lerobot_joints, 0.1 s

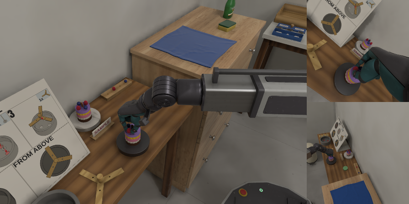R joints -15 86 107 -18 -53 31, 727 152 897, 0 0 -100, 99 -16 0, 0, tips 15 37 122, 15 64 122, 7 34 78, -8 30 71, -17 31 63. Torso joints 635. Base. Camera 486 648 1495, 23 -72 -65, -94 -33 3
{"j1.pos": -15.3, "j2.pos": 86.3, "j3.pos": 106.7, "j4.pos": -18.1, "j5.pos": -53.2, "j6.pos": 31.2, "grip.pos": 0, "thumb_x.pos": 14.8, "thumb_y.pos": 37.1, "thumb_z.pos": 122.0, "index_x.pos": 15.4, "index_y.pos": 64.3, "index_z.pos": 122.4, "middle_x.pos": 6.6, "middle_y.pos": 33.8, "middle_z.pos": 78.5, "ring_x.pos": -8.3, "ring_y.pos": 29.8, "ring_z.pos": 71.1, "little_x.pos": -17.2, "little_y.pos": 31.3, "little_z.pos": 63.2, "t1.pos": 635.2, "forward.pos": 0.0, "left.pos": 0.0, "turn_left.pos": 0.0}

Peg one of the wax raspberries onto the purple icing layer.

{"j1.pos": -15.3, "j2.pos": 86.1, "j3.pos": 107.1, "j4.pos": -18.2, "j5.pos": -53.0, "j6.pos": 31.3, "grip.pos": 0, "thumb_x.pos": 15.7, "thumb_y.pos": 42.9, "thumb_z.pos": 120.1, "index_x.pos": 15.7, "index_y.pos": 59.8, "index_z.pos": 121.6, "middle_x.pos": 6.5, "middle_y.pos": 33.4, "middle_z.pos": 78.9, "ring_x.pos": -8.6, "ring_y.pos": 29.2, "ring_z.pos": 70.1, "little_x.pos": -16.5, "little_y.pos": 31.4, "little_z.pos": 63.7, "t1.pos": 635.2, "forward.pos": 0.1, "left.pos": 0.2, "turn_left.pos": 0.0}
